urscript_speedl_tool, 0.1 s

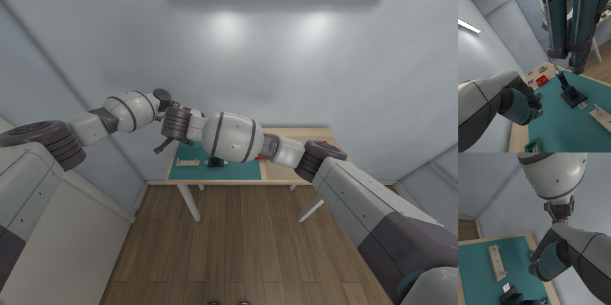R -183 490 501, 24 94 26, -57 -8 81, 0, tips 21 44 153, 24 69 155, 9 54 88. L -146 553 633, 34 94 -4, -94 34 8, 0, tips 20 -51 152, 34 -66 155, 8 -63 153. Base. Head 0 49. Camera 1444, 0 75 66, 100 0 0

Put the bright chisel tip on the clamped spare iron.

speedl(in_tool([-0.163, -0.067, -0.105, -0.13, 0.02, -0.13]), a=5) # right
rq_move(254) # right
set_thumb([0.000, 0.000, 0.000]) # right
set_index([0.000, 0.000, 0.000]) # right
set_middle([0.000, 0.000, 0.000]) # right
speedl(in_tool([0.000, 0.000, 0.000, 0.00, 0.00, 0.00]), a=5) # left
rq_move(255) # left
set_thumb([0.000, 0.000, 0.000]) # left
set_index([0.000, 0.000, 0.000]) # left
set_middle([0.000, 0.000, 0.000]) # left
set_base([0.000, 0.000, 0.00])
set_head([0.00, 0.00])
